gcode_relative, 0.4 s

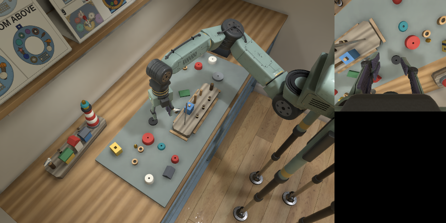R 661 256 133, -1 0 -100, 52 85 -1, 54. Base. Camera 320 730 977, 32 -48 -82, -84 -54 -1

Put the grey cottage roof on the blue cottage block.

G91 G1 X-25.8 Y81.9 Z-14.6 A-0.4 B-0.1 C-20.0 S54.1
